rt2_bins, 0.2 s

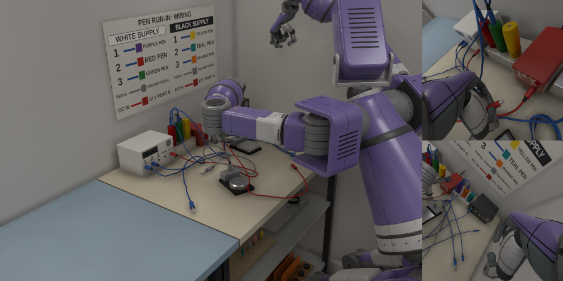R 598 -147 1158, -22 -27 -94, 90 30 -30, 13, tips 17 27 106, 18 67 107, 6 43 74, -10 40 66. L 604 167 837, 8 -27 -96, 2 -96 27, 0, tips 17 -36 105, 19 -56 108, 6 -45 62, -10 -43 56. Base. Camera -586 925 1456, 79 -47 -40, -53 -85 -5

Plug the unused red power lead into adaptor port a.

0 128 128 128 128 128 128 220 128 128 128 128 128 128 128 128 128 128 128 128 137 131 121 118 128 162 255 128 128 128 128 128 128 128 128 128 128 128 128 128 128 128
